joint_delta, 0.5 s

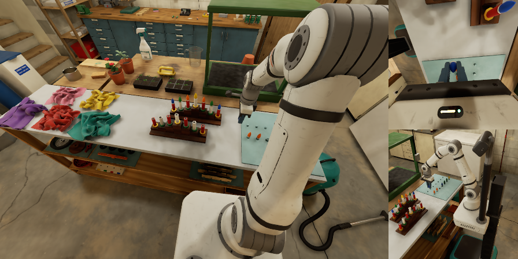R joints 2 19 115 0 46 -88, 518 -19 162, 0 0 -100, 100 -7 0, 16. Torso joints 562. Base. Camera -2 159 707, 62 7 -79, 11 -99 0

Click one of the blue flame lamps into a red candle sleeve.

R348495459506545649484 B500500500
